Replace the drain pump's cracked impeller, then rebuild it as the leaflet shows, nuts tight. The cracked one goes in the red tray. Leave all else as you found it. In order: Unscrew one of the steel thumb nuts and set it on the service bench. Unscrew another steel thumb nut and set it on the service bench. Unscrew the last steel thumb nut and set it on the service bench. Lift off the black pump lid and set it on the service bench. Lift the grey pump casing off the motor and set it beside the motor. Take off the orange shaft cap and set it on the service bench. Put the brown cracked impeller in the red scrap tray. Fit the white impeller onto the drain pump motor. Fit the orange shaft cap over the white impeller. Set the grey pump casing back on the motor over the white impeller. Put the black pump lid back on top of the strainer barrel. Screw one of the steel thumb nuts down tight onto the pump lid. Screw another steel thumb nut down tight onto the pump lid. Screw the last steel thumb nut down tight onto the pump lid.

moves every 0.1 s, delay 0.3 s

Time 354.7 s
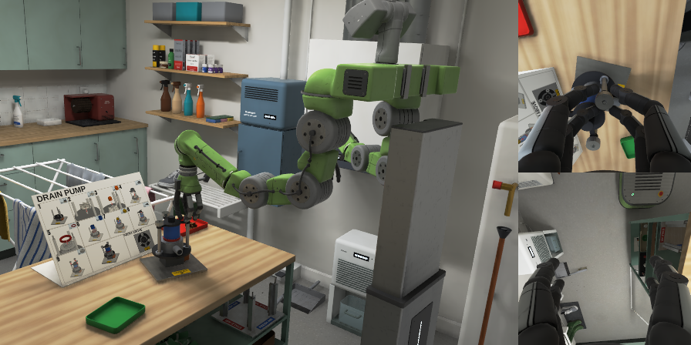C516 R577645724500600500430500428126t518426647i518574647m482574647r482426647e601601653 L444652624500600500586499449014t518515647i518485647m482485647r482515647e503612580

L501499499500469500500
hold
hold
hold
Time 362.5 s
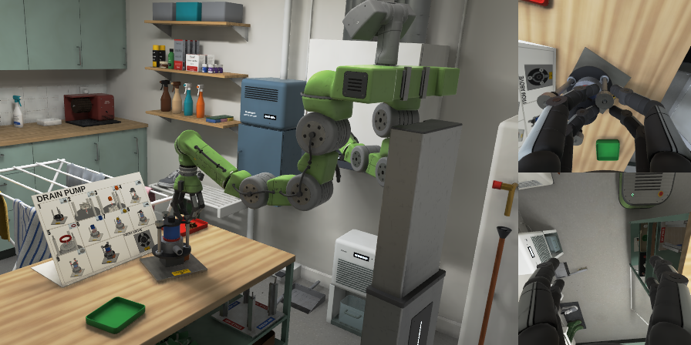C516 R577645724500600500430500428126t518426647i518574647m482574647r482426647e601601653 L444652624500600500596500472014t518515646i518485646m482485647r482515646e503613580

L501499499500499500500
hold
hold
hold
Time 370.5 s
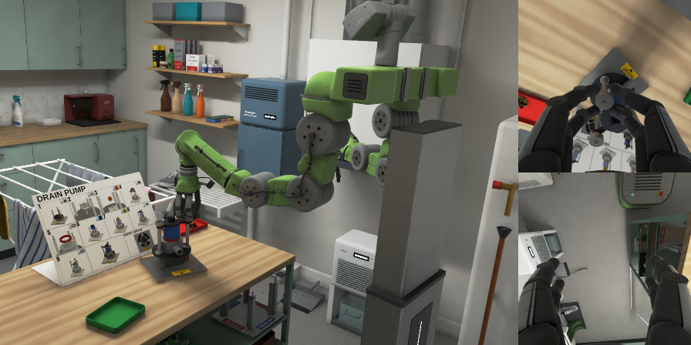C516 R577645724500600500430500428126t518426647i518574647m482574647r482426647e601601653 L445652624500600500493500400015t519515646i518485647m482485646r482515646e504613580

L501499499500447500500e498500500
L500499499500447500500e498500500
L501500498500448500500e499502500
L501500498500448501500
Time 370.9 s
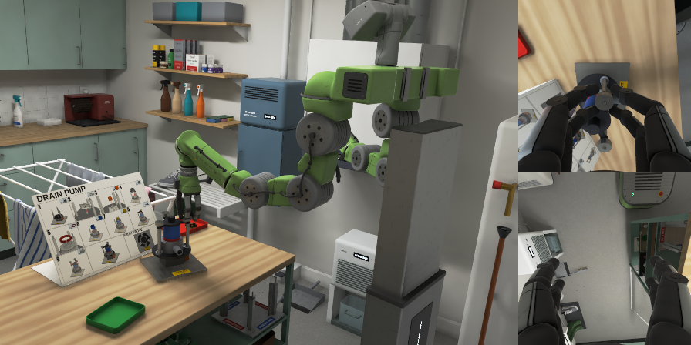C516 R577645724500600500430500428126t518426647i518574647m482574647r482426647e601601653 L445652624500600500573500431015t519515646i518485647m482485646r482515646e504612580

L501499499500460501500
L500499499500481500500
L500499499500495500500
hold
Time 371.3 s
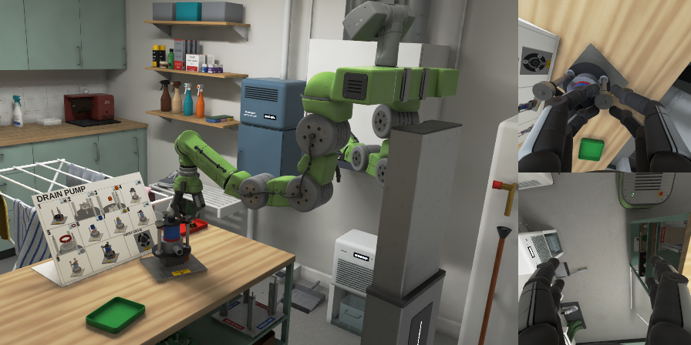C516 R577645724500600500430500428126t518426647i518574647m482574647r482426647e601601653 L445652624500600500600500491015t519515646i518485647m482485646r482515646e503614580

hold
Lt500495500i500505500m500504500r500496500
L501499499501501500500
L501500499501502500500t500495500i500506500m500504500
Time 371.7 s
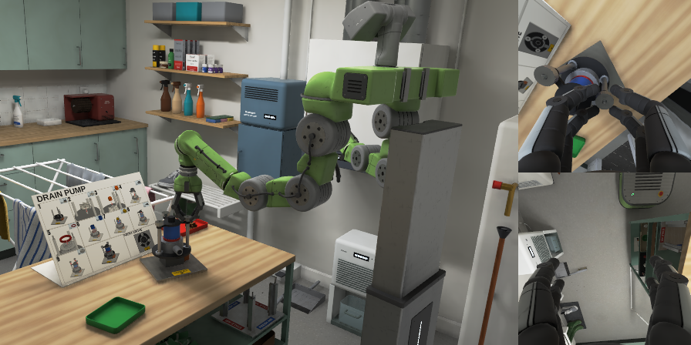C516 R577645724500600500430500428126t518426647i518574647m482574647r482426647e601601653 L445652624500600500600500500015t519515646i518485647m482485646r482515646e503614580

L501500499500502500500t500495500i500506499m500505500r500496500
L501499499500502500500t500495500i500506499r500496500
L501499499500505500500t500495500i500506499m500505500r500496500
L501499498500524500500t500499499i500503499m500503499r500498499
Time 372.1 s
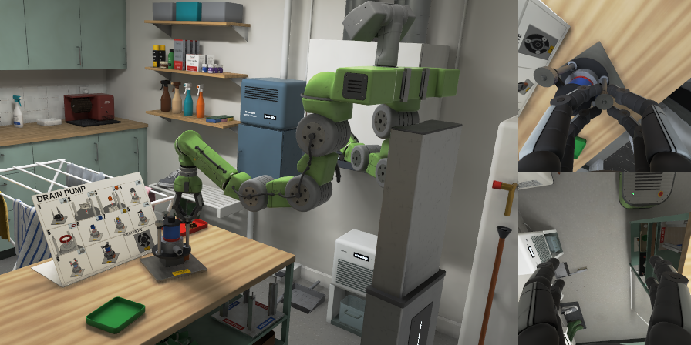C516 R577645724500600500430500428126t518426647i518574647m482574647r482426647e601601653 L445652624500600500600500498002t519508647i518491647m482490647r482511646e503615580

L501499499500544500500t500495497i500508496m500509496r500492496
L501500499500553500500t500489495i500517492m500516493r500485493
L501500499500555500500t500488495i500518492m500516493r500484493
L501499499500556500500
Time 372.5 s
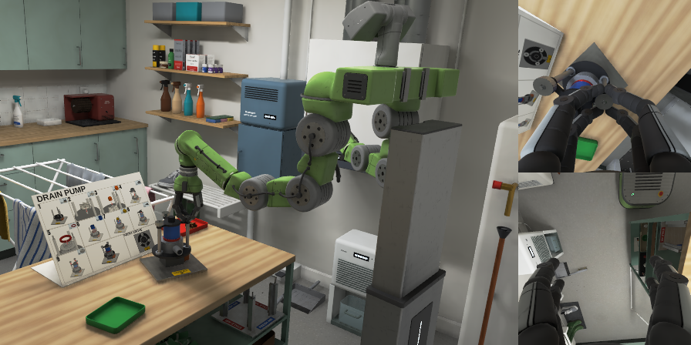C516 R577645724500600500430500428126t518426647i518574647m482574647r482426647e601601653 L445652624500600500593500464000t519506646i518493647m482493646r482508646e504613580

L501499499500556500500i500517492m500514493
L501499499500555500500
L501499499500555500500
L501499499500556500500
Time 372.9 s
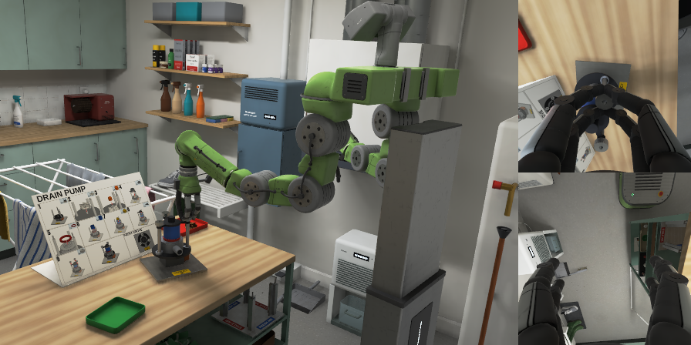C516 R577645724500600500430500428126t518426647i518574647m482574647r482426647e601601653 L444652624500600500527500404000t519505646i518494647m482495646r482506645e504610579

L501499499500555500500
L501499499500555500500
L501499499500555500500
L501499499500556500500
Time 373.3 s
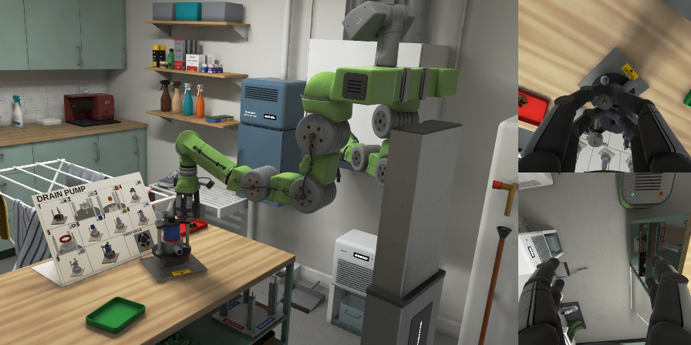C516 R577645724500600500430500428126t518426647i518574647m482574647r482426647e601601653 L444652624500600500457500410000t519505646i518494647m482495646r482506645e505606579

L501499499500556500500
L501499499500555500500
L501499499501555500500
L501499499501555500500
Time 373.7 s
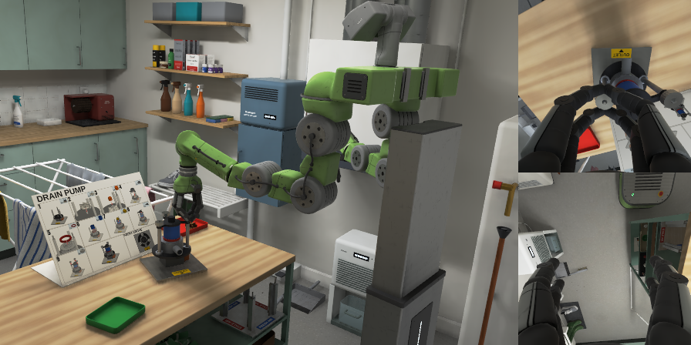C516 R577645724500600500430500428126t518426647i518574647m482574647r482426647e601601653 L444652624500600500404500471000t519505646i518494647m482495646r482506645e505602579

L501499499500555501500
L501499499500556501500
L501499499500556500500e499498500
L501499499500555500500e499502501
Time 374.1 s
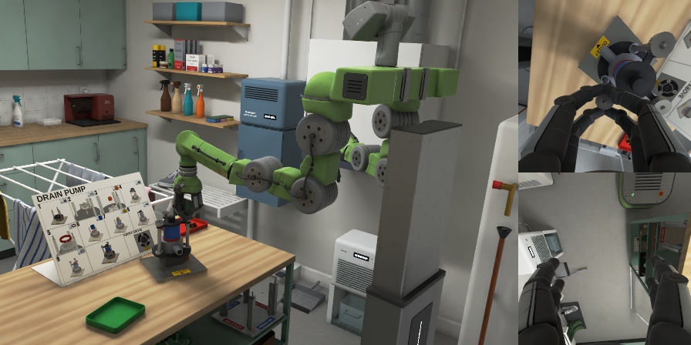C516 R577645724500600500430500428126t518426647i518574647m482574647r482426647e601601653 L445652624500600500420500560000t519505646i518494647m482495646r482506645e506598578

L501499499500555500500
L501499499500555500500
L501499499501555500500
L501499499501556500500
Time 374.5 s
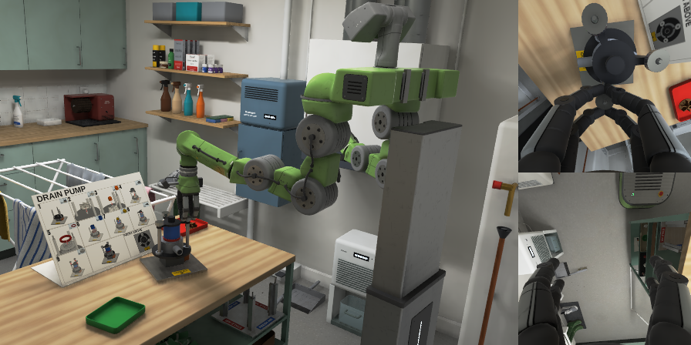C516 R577645724500600500430500428126t518426647i518574647m482574647r482426647e601601653 L445652624500600499489501599000t519505646i518494647m482495646r482506645e506597578

L501500499500556500500
L501499499500555500500
L501499499500551500500
L501499499500533500500
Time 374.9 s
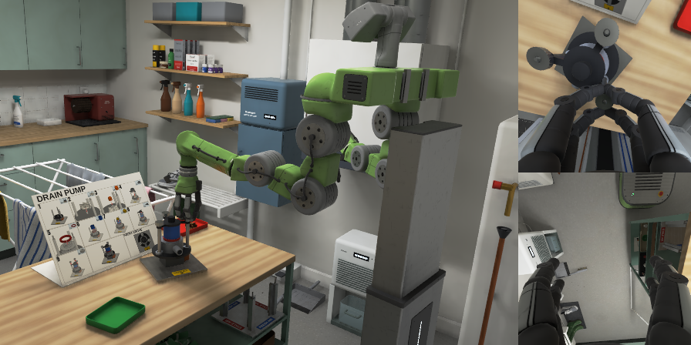C516 R577645724500600500430500428126t518426647i518574647m482574647r482426647e601601653 L445653624500600500566500575000t519505646i518493647m482495646r482506645e507594578

hold
hold
hold
L501499499500501500500t499492495i500515492m500512493r500487494
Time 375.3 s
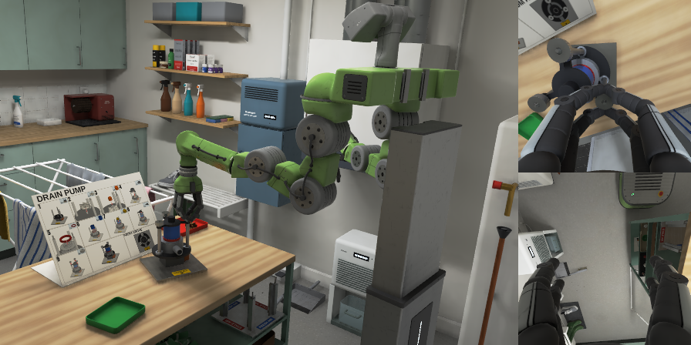C516 R577645724500600500430500428126t518426647i518574647m482574647r482426647e601601653 L445653624500600500590500544000t519505646i518493647m482495646r482506645e507591578

Re499499501 L501498499500498500500t499499498i500506496m500503497r500496497e498506501
L501498499500479500500t500507500i500495499m500494500r500505500
L501498499500459500500t500510501i500491500m500491501r500509501
L501498499500450500500i500491501m500492501
L501500498500448500500i500492501m500494501r500507502
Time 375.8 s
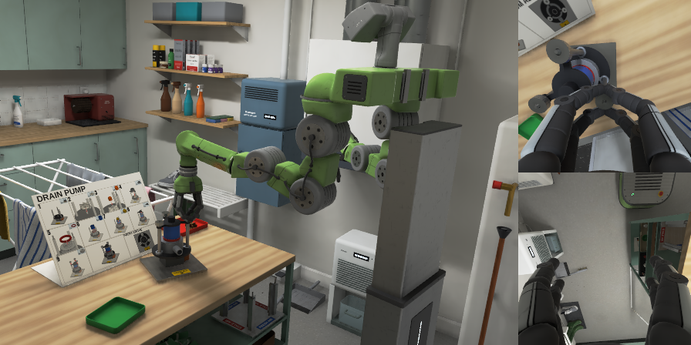C516 R577645724500600500430500428126t518426647i518574647m482574647r482426647e601601653 L444653624500600500584500555000t519507646i518493646m482493645r482507645e507594578

L501500499500448500500i500497501m500497501r500503501
L501500499500448500500i500500501m500499500r500501500
L501500499500448500500i500501500r500499500
L500500499500448500500
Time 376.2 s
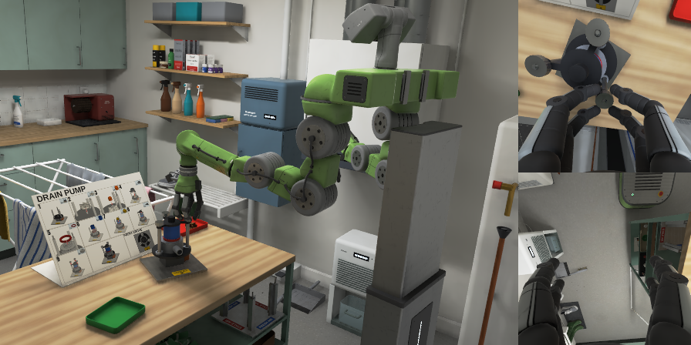C516 R577645724500600500430500428126t518426647i518574647m482574647r482426647e601601653 L445652624500600500532500595015t519515647i518484646m482485646r482515647e506598578

L501499499500448500500
L501499499500448500500
L501500499500448500500
L500500499500448500500
